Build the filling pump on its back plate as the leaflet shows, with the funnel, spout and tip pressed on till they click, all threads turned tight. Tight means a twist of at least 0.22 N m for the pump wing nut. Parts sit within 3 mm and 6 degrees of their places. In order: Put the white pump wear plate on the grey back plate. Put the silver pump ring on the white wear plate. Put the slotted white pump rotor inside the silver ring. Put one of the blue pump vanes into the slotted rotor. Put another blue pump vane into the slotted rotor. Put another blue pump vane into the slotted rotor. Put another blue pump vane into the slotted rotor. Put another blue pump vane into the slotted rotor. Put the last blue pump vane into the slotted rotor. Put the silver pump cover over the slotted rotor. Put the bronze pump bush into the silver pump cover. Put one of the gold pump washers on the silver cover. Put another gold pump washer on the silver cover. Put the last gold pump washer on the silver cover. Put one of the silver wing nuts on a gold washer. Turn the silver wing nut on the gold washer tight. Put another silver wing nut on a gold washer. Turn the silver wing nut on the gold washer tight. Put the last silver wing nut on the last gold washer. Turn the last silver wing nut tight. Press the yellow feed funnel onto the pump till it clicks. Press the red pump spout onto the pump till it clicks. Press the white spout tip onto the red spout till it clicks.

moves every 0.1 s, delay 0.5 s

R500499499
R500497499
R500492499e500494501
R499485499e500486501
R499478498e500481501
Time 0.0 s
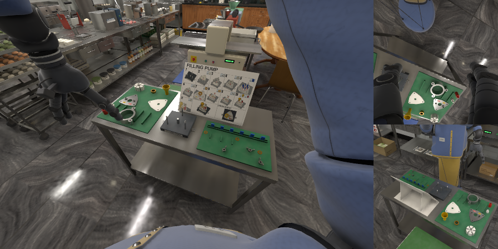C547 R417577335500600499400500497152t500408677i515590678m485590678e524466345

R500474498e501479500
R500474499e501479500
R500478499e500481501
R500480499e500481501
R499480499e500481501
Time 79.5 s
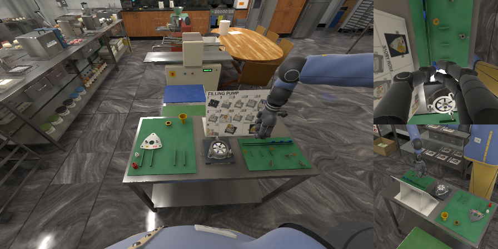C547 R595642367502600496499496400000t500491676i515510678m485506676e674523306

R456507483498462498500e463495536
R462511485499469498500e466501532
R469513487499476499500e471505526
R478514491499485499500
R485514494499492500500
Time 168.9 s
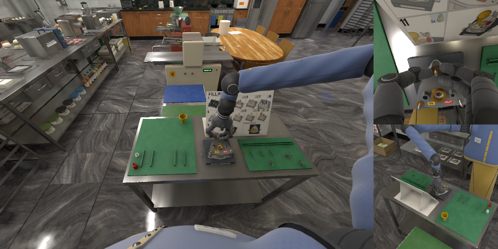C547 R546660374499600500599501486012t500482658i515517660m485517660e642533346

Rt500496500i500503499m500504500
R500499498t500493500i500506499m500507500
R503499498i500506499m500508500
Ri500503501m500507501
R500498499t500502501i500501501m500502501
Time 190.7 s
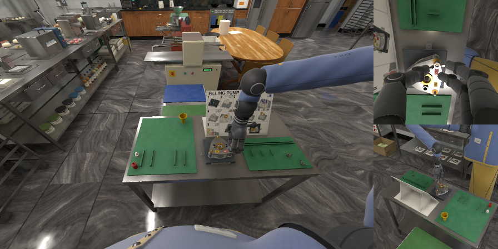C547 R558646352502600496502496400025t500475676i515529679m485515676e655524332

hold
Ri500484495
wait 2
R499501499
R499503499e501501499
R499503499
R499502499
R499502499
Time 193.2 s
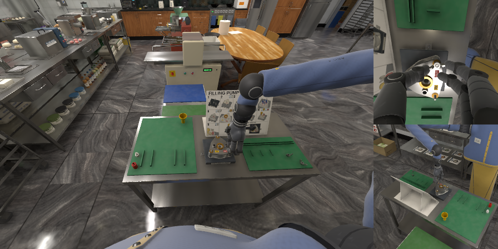C547 R558651352501600496502496400025t500475676i515529678m485515676e654526333

Rt500494500i500504499m500513502
Ri500500499m500511502
Rt500499500i500497500
R497499498
R491498492502499501500
R485498485503499502500
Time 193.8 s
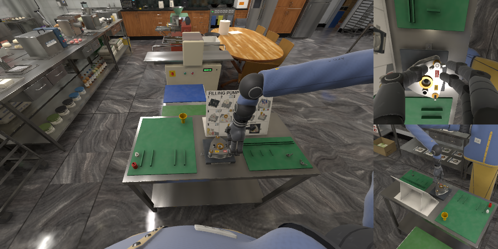C547 R558651352501600496502496400037t500469676i515534679m485522676e654526333

R488498480
R494499479501500501500
R500500484
R505501492
R506501504e507500492
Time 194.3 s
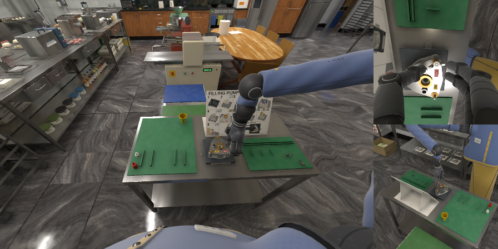C547 R557651351501600498503498400046t500465676i515534678m485533678e654526334

R507500511
R509499511
R514499507
R517499501
R516499494
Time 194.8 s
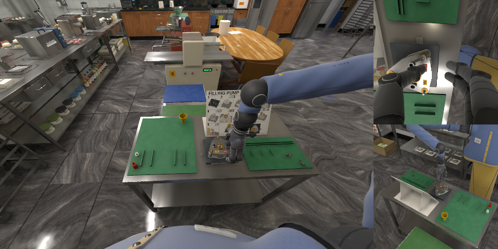C547 R555651343499600500503500400046t500465676i515533678m485533678e655527333

R512499488
R507498484
R501498482
R495499482t500503500
R489499486e494498506
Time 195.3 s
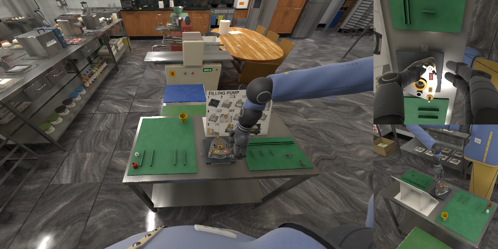C547 R562651347499600499503499400046t500465676i515533678m485533678e661528327

R484499489t500504500
R479498496500499500500t500504499
R479499502
R483499509
R489499514t500498500
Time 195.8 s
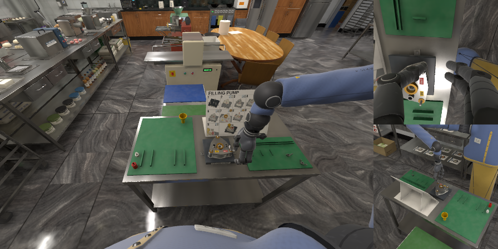C547 R564651340499600500503500400048t500462677i515533678m485533678e664529323

R496499516t500497501
R502499516t500495501
R508499514
R512499510t500494501e514501486
R515499503t500495501e516501483
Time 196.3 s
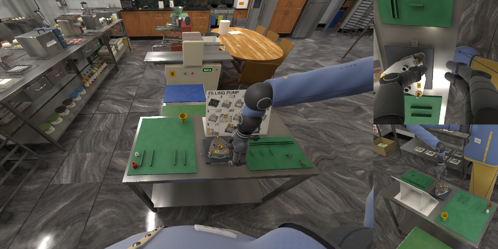C547 R556651339500600500503500400042t500469676i515533678m485533678e656527332

R516499496e517503481
R514499490
R510499486
R504499483t500502500
R497499482t500504500
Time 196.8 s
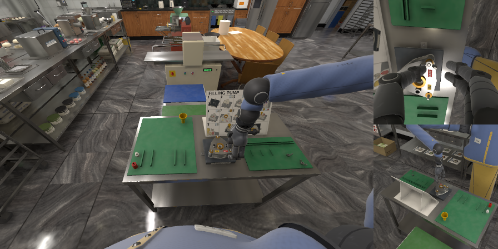C547 R559651347499600500504500400045t500466676i515533678m485533678e658527330

R490499484t500505500
R485499487t500506499
R481499494t500505499
R479499500e485497516
R482499507
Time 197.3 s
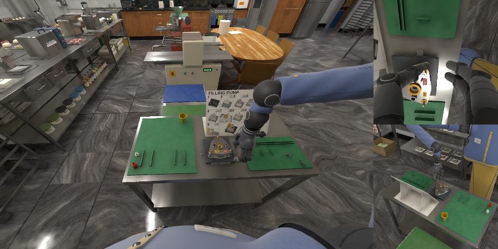C547 R565651342499600500504500400050t500460677i515533678m485533678e664529323

R486499512
R493499515t500498500
R500499516t500496501
R506499515
R510499512t500494501
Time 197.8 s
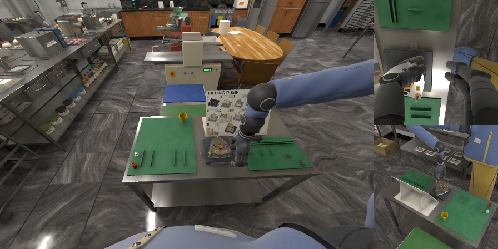C547 R558651338499600500503500400043t500467676i515533678m485533678e658528330

R507499506
Rt500496501
hold
hold
R506499498t500499500
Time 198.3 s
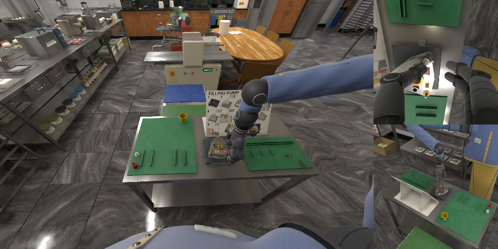C547 R557652346499600500504500400043t500468676i515533678m485533678e656527332

R514499497e515501483
R516499492t500500499
R512499487t500502499
R506499484
R500498483t500504499
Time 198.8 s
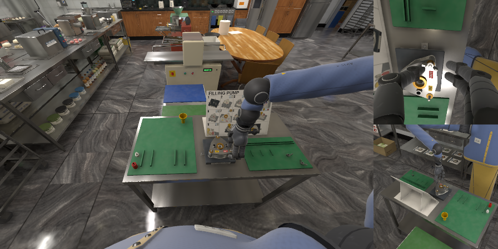C547 R559652347499600500504500400047t500463677i515533678m485533678e658528330

R493498483t500505499
R487499486
R483499491t500506499
R480499497t500504500
R481498504e487496514
